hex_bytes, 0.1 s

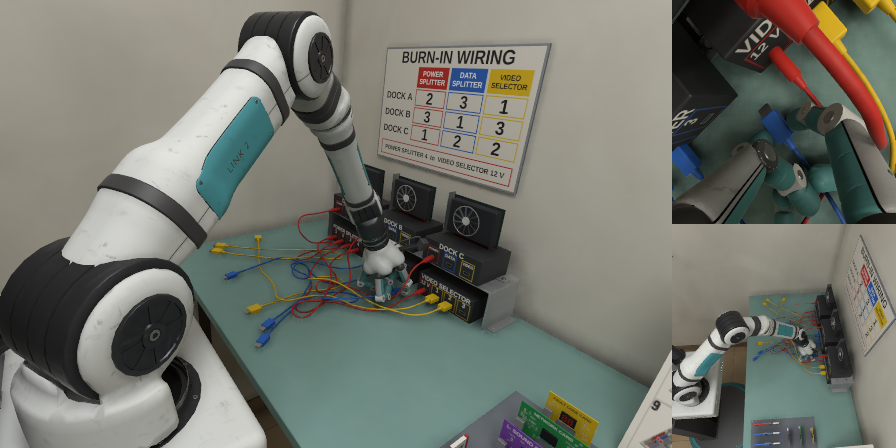R 174 491 831, 40 90 16, -79 43 -43, 39, tips 0 28 99, 17 -6 146, 15 22 108, -16 22 108, -17 -6 147. Base. Camera 1305, 2 36 93, 100 -6 0

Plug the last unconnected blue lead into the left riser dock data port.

8038088028018227A2C1D800800800800800800800800800800800800800800800800800800
